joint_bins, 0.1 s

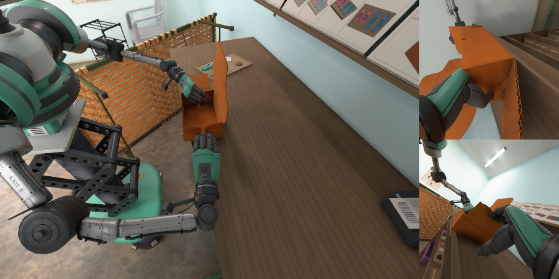R joints 31 43 -17 67 141 -85 -98, 507 -239 887, 17 83 -54, 7 54 84, 85, tips 15 -3 125, 21 97 126, 4 96 126, -13 96 122, -27 94 107. L joints 40 49 -49 103 74 -28 -88, 572 99 840, 81 -13 -57, 15 99 -2, 0, tips 15 -41 121, 24 -56 120, 3 -54 116, -15 -80 123, -28 -83 109. Torso joints 232. Base. Camera 476 -617 1369, 10 66 -75, 98 -20 -4

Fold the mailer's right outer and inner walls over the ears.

128 131 123 136 128 135 129 255 128 128 128 128 131 127 128 128 128 128 128 128 128 128 128 128 128 128 127 129 129 127 0 128 128 128 128 128 128 128 128 128 128 128 128 128 128 128 129 128 128 128
